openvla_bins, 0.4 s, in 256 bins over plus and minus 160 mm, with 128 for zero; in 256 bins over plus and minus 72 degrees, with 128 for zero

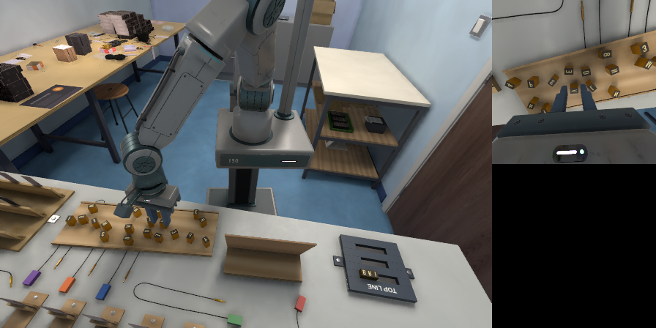R -224 146 612, -7 75 66, -98 -18 11, 25. Base. Camera 1381, 6 -74 -66

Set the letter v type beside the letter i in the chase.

127 135 135 128 128 128 58 128 128 128
